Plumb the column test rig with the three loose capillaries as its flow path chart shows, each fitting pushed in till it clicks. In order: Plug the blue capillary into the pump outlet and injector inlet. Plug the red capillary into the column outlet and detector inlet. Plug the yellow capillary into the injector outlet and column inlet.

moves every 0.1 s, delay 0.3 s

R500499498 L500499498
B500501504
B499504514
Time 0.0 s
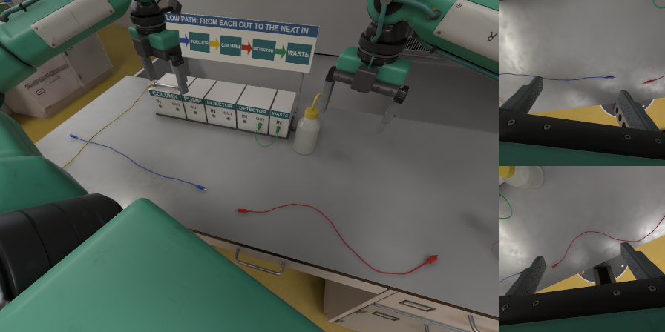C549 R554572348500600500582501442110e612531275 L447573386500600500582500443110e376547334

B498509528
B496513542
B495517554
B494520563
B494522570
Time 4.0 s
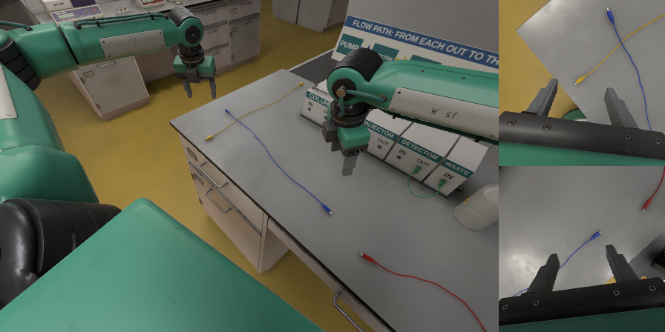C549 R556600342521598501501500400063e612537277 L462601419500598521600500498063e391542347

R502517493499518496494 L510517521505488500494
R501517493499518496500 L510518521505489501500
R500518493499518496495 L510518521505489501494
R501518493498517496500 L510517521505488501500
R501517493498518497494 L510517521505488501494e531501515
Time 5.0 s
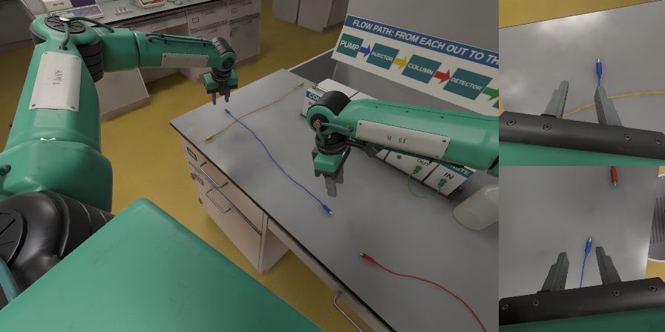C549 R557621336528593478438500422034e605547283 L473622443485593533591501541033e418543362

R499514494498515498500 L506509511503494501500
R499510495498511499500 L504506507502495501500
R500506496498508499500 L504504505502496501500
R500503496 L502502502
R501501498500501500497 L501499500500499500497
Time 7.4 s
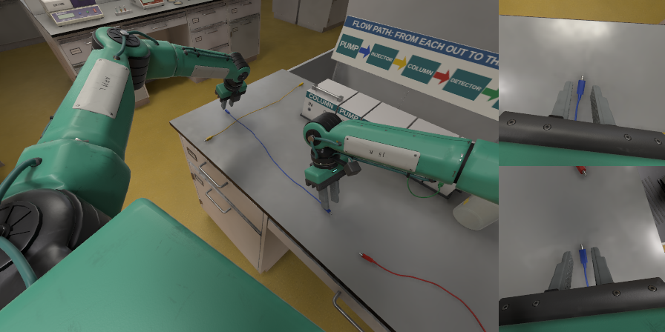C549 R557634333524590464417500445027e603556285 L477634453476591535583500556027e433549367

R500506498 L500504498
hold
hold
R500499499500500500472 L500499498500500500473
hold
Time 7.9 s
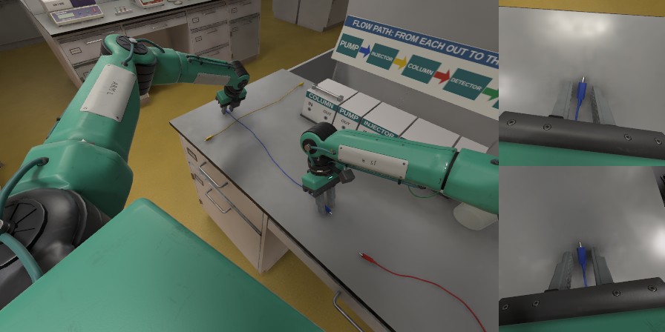C549 R556641334524590465417500445027e601561285 L476640453476591535583500556027e435552367

hold
hold
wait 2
R501492500501498499500 L501493498500501499500
R503484502501495499500 L502486498501503499500
R505473504502491498500 L506476497502507498500
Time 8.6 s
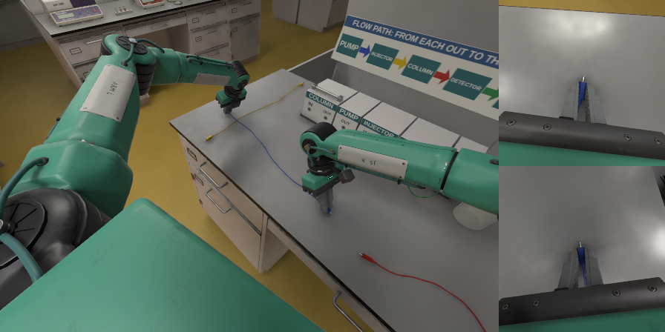C549 R556641334524590464417500445010e601561286 L477640453476591535583500556010e435552368

R508467507503487497500 L510471495502510496500
R510468511504485496500 L517470492502513495500
R511476513504484496500 L523474488503514495500e488489496
R512486516504483496500 L531481483503515495500e493489497
R513494518504482496500 L536488479502515494500
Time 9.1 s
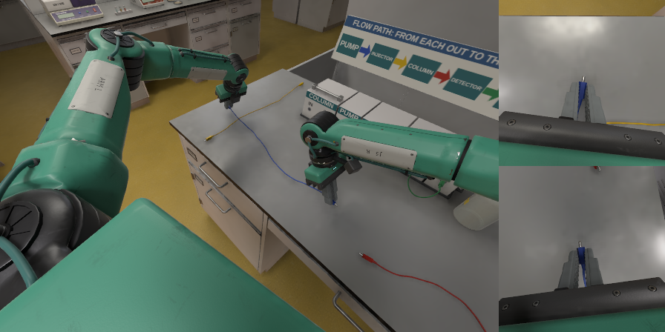C549 R559629337532591472426505432010e601551285 L480630452485591539589495546010e427547366

R513498519505482496500 L540494477501515494500
R513499519506483497500 L541497476501514494500
R513499519506483498500 L542498475501514494500e506502502
R513499518506483498500 L542498475501515494500e507502502
R512499518506482498500 L543498474500515494500e510503503
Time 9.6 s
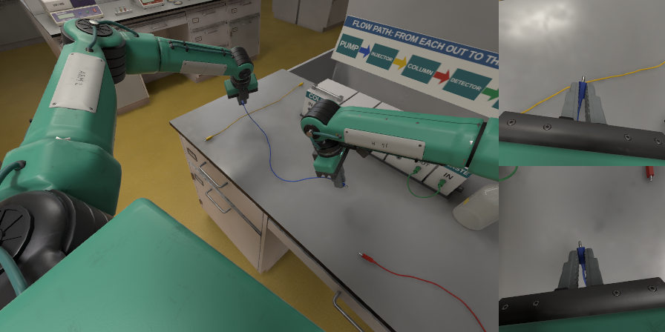C549 R565624347545589492453516413010e601545285 L498623443505590544597484520010e424545365

R511499518506483499500 L542499474500515494500e511503503
R511498519506483499500e507495495 L542498473500515493500e512504504
R511498519506483499500 L541498473499515494500e511505503
R510498519506482500500 L541498473499515494500e515505504
R510499518506482501500 L542498473499515494500e517506504
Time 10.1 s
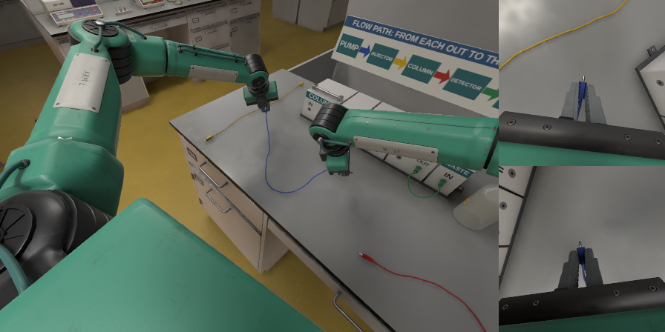C549 R572624358546587516483527405010e605542283 L521623429527587541596474493010e428545366

R510499518506483501500 L542498473499515494500e518507504
R510498519506483501500 L542498473498515494500e519510504
R509498519506483501500 L541498473497515494500e521510504
R509498518506483502500 L540498472497515494500
R509498517506483502500 L540497473498514494500
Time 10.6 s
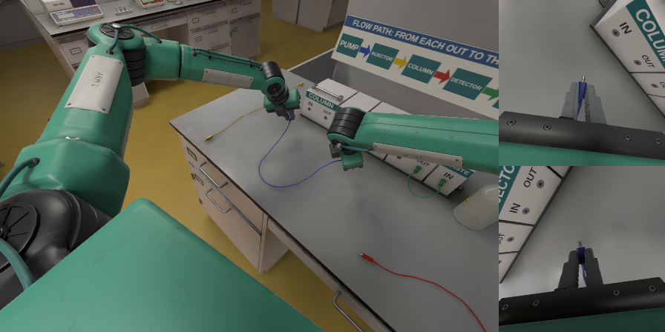C549 R577623369537584539514537408010e611542278 L543622416546584529587463468010e436548368

R509498518506483503500 L540499474497514495500
R510500519506483503500 L539501480497514495500
R512503520505483503500 L535504488497514495500e530522501
R516507521505484503500 L530507498497513496500
R518509521505486503500 L526509506497511496500
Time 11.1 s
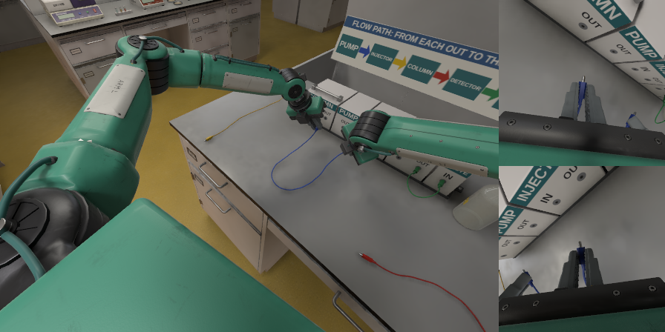C549 R582623379519580557540547421010e619546273 L565623402559580509571453448010e448556369

R516509516503490503500 L519509508498508497500
R512506511502494502500 L512505506499505498500
R506502505 L505500503
R501500500501499500500
L499498499
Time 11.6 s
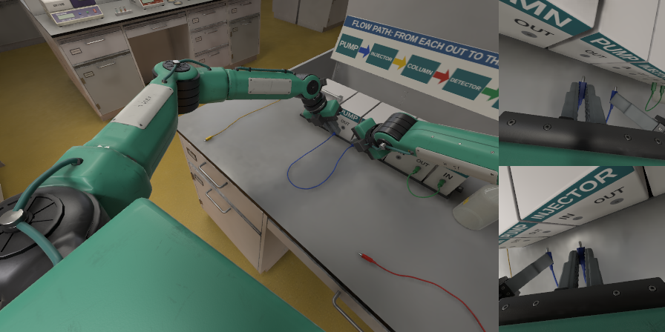C549 R590628389501576565555554436010e621553271 L578627403565576493557446439010e459566368

hold
hold
hold
R504499501 L503500502
R508500504 L506501506
R509500505 L507501506
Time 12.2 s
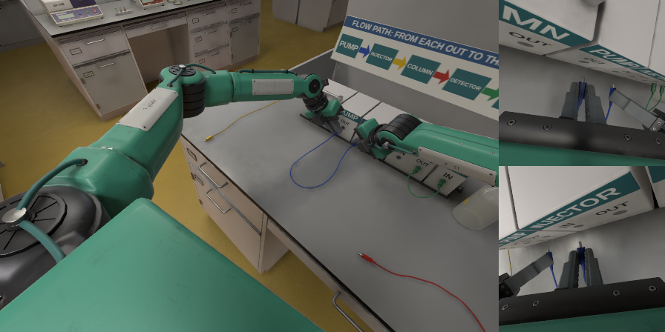C549 R591628391499575566556555438010e621554271 L579627404565575492556445438010e461567368

R508499505 L507500505
R507498505 L506499505
R506499504 L505499505
R507500505501500499500 L507499505501499500500
R510499507501501499500 L510499507502498499500
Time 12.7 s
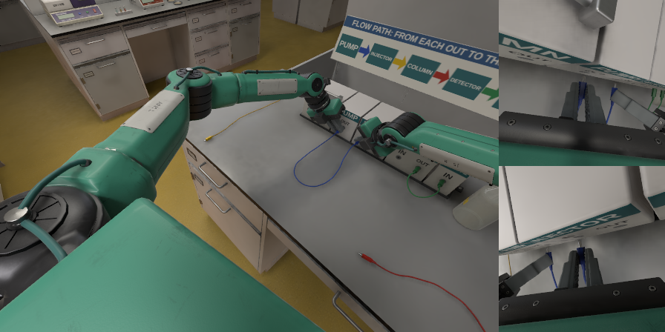C549 R595629394499575566556555438010e620556272 L582628407565575492556445438010e466569367

R511499510502502499500 L512499510502498498500
R512499511502502498500 L513499511
R511499509 L511499509502498498500
hold
hold
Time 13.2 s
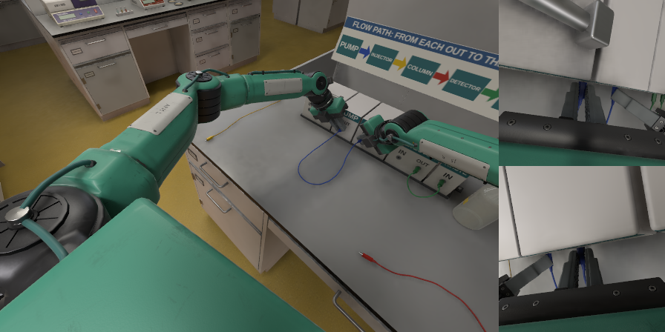C548 R599629397500575566556554437010e619558275 L585628411565576492556446438010e473571367

R505499504502500500500 L505499504501498498500
R501499500501500501518 L501499501500499499518e496495502
R500499499 L501499500e496495501
R498499499501500500500
R499498500 L500502502501499500500
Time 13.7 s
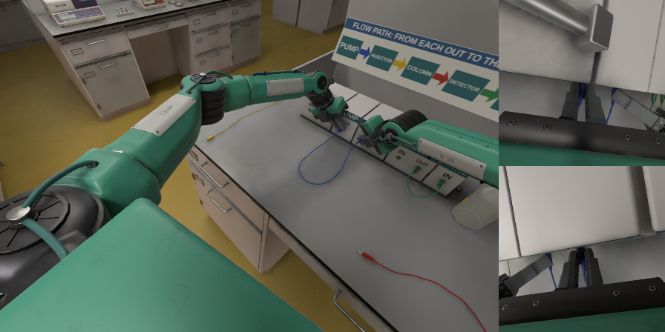C548 R599629397499576565557554438012e620558274 L585628411565576491556445438010e472570367

R499497499 L500501502
R500494494e503493499 L497499502
R500488487 L494495502
R501480476499501500500 L489488501
R504476463499502499500 L486481497501499500500
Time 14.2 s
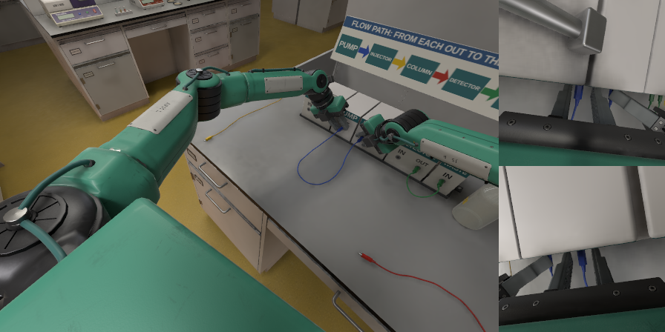C549 R598628396499576566556555438028e620556273 L585627409565576491556445438028e470569367

R509483452498504498500 L484480490502496501500
R513494446497506497500 L485483480503493502500
R516501444496507497500 L491491472503491503500e483475503
R517504443495508497500 L497499467503490504500e493473501
R517505443495508497500 L500502464503489504500e502472500
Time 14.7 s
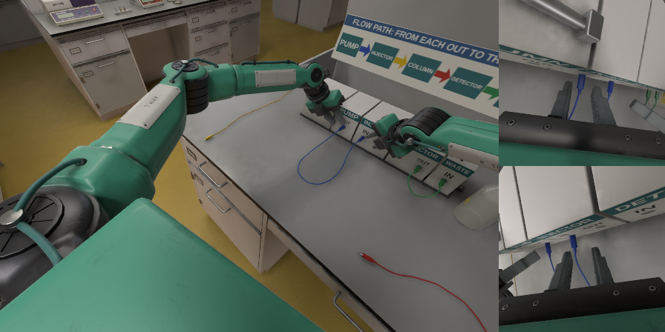C549 R600619379503577564555552434028e632543259 L578620408564576496559447439028e458561369

R516504443495508497500 L500503464503488504503
R516505444494508497500 L499502464503488505500
R516504444494508498500 L499502464502488505500
R516504444495508498500 L499503464502488505500
R516504444495507497500 L499503464502488505500
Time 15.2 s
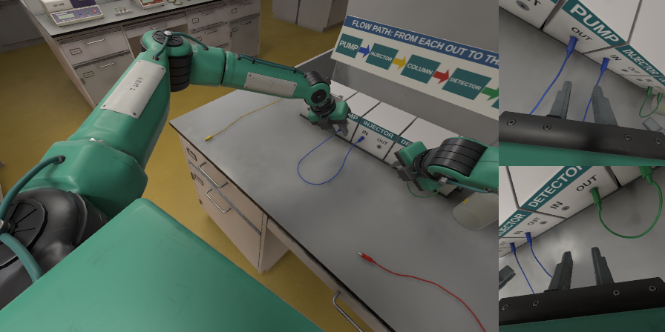C549 R609622349516581556547544423028e642539241 L577621390558580513573455449031e458546369

R517504444494507497500e512496464 L500503464502488505500
R517504443494508498500e509496465 L499503464502488505500
R517504444495508498500e509499462 L498503464502488505500e527494494
R518503444495507498500e509507457 L498503464501488505500e529494493
R519503444494507498500e508511454 L499502463501488505500
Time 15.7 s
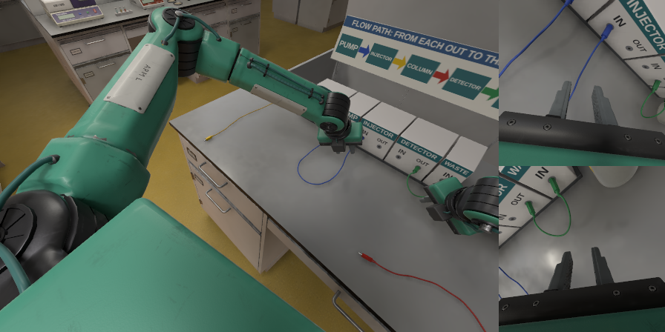C549 R618624320527585546538535414028e649537221 L576623372546584528587464465031e467540367

R519503446495507499500e506517450 L499502464501488506503
R518503446495507499500e504518446 L498503464501488506500
R518503445495507499500e499515448 L498502463501488505500
R517502447495507498500e496518448 L497503463500489505500
R518501447495507498500 L497503464500489505500
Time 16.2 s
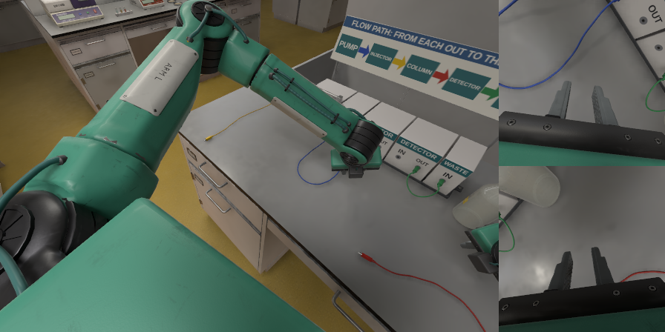C549 R628626291534587535527526407028e653543194 L576625353530587539595474485034e483537363

R518501446495507499500 L497503464500488506500
R517501446495507499500 L498502463499488506500
R516502447495507499500 L498502463499489505500e531505483
R517502447495507500500 L497503463499489505500e530504482
R517502447495507500500 L497503463499488505500
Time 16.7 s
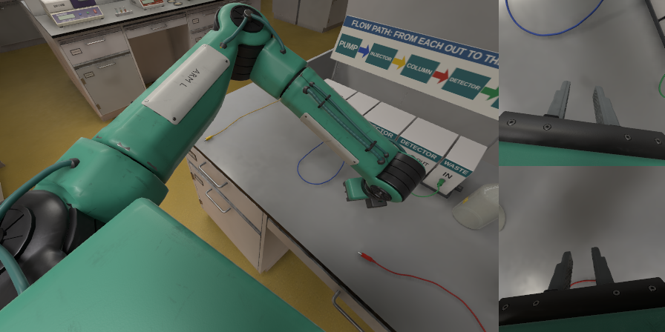C549 R638627262540589522515517403028e647552163 L575626333512589544598484506034e500538355

R517502447495507499500 L497502463499488505503
R517501446494507499500 L498502464499489505500
R517501448495507500500 L498502466498489505500
R516502451495507500500 L498502471498491504500
R514501456496506500500 L498502477499493503500e515506487
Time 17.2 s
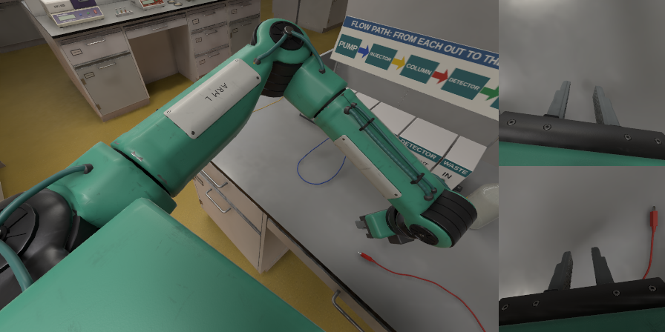C548 R647629236542590510504509400028e634559140 L574628315496590543596492526036e512541348

R510500467497504499500 L498501483499495502500e511504490
R506500478498503499500 L498500488499496501500e508502492
R503499489 L499500493e504502496
R500498497499501500500
hold
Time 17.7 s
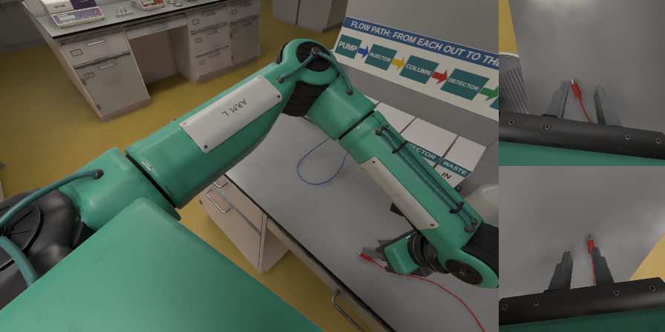C548 R655630211542591499493502400028e616564122 L574630301483591539591499540037e521545341

hold
R499499500
hold
L498500501
R498499501
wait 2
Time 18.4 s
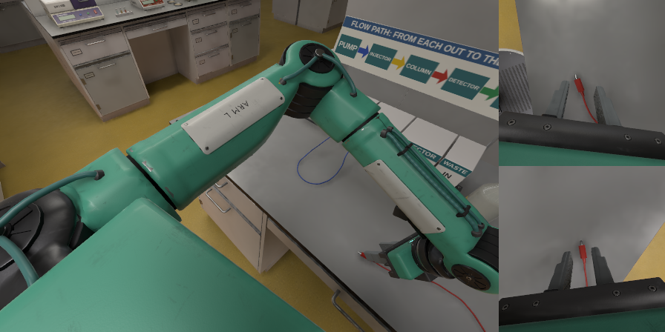C548 R656630208542591496491500400028e615564120 L574630299482591538591500542037e522545340

hold
R500505500 L498506501
R501513500 L498513502
R502518500 L498517502
R501519500 L498518501
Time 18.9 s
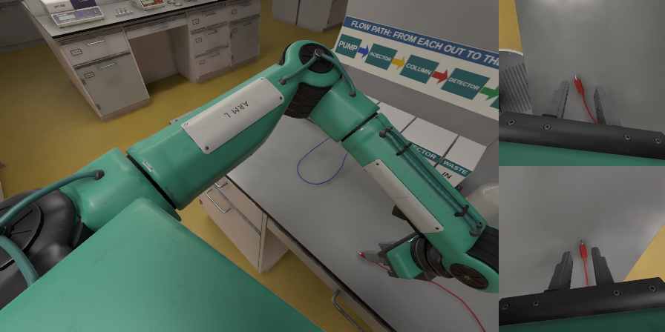C548 R656630209542591496491500400028e615564120 L574630300482591538591500542037e522545340

R500515499 L498516500
R499511500 L498511500
R498505500 L498505500
L499501500
hold
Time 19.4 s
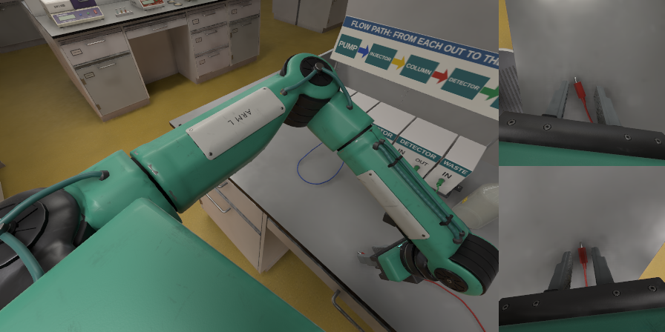C548 R657639209542591496491500400028e618562123 L573639300482591538591500542037e523552340

R499499499500500500472 L499499499500500500463
hold
R499499500 L499499500
hold
hold
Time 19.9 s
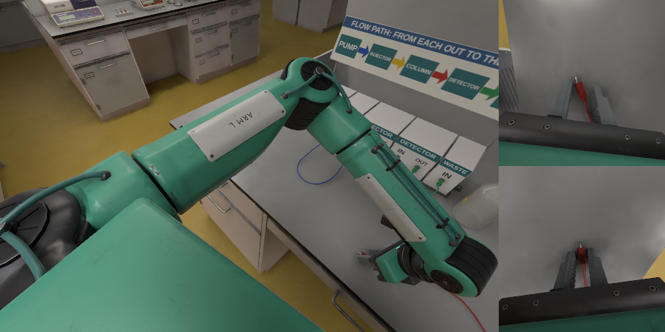C548 R657641209542591496491500400011e619562123 L573640300482591538591500542019e523552340

hold
R499492501500497500500 L499495501500501500500
R498483504500495500500 L499489502500503500500
R496470509500491500500 L499481504500506500500
R493462516500487500500e497504498 L499474507500508500500e494479504
R489466529500487500500e512501510 L498470514500511500500
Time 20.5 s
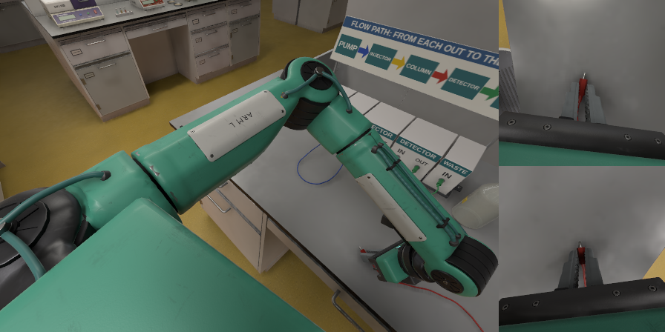C548 R657640209542591497493500400010e618562123 L573639301482591538591500542010e523552340

R485475541500489499500e529496525 L498470521500513500500
R482487549500491499500 L498478531500513500500
R481495551500493500500 L497486539500511500500
R480499551500494501500 L496493542500510500500
R480499551500495500500 L496497541500509500500
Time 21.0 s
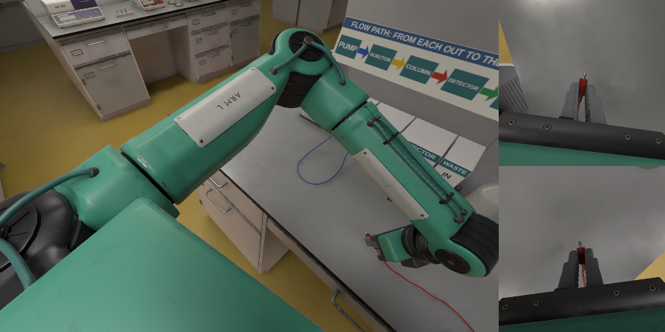C548 R652623224542590506514500401010e627561131 L573625309490591541597500523010e514539346

R480499551500495500500 L496499541501509500500e476496515
R481499550500495500500 L496500542501509499500e476496514
R481499550501494500500 L496499541500509499500e475499514
R480499551501494500500e518488565 L495499542500509500500e473499514
R480498551500495500500 L494499541500510500500e475500512
